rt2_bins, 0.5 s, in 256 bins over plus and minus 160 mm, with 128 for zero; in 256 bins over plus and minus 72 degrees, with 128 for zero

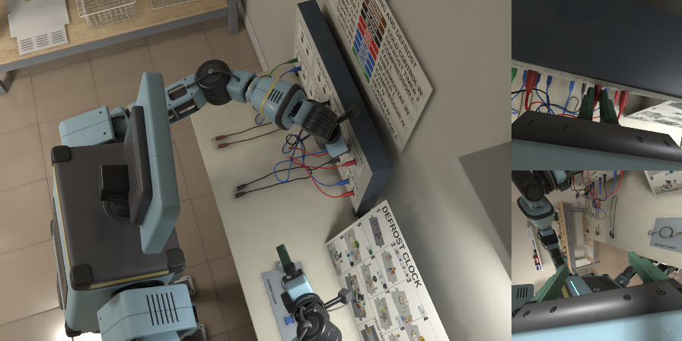R 407 -232 388, 2 84 -55, 23 -54 -81, 110. L 670 82 263, 42 0 -91, 1 -100 1, 12. Base. Camera 257 -527 1623, 10 41 -91, 96 -29 -2

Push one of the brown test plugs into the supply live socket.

0 128 128 128 128 128 128 0 122 128 132 128 127 128 202 128 128 128
